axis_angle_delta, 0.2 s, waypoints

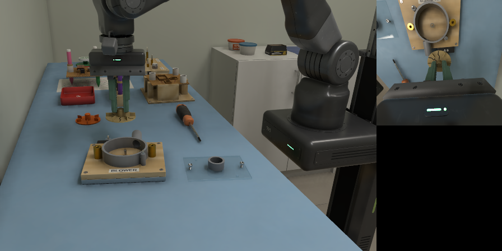R 629 74 919, 0 0 -100, 99 -14 0, 14. Base. Camera 682 799 1172, -26 -89 -38, -96 27 3

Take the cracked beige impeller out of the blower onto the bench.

position: -0.2 -4.9 -1.3; rotation: -1.00 -0.03 -0.07 0.3; gripper: 0.0
base: 0.0 0.0 0.0
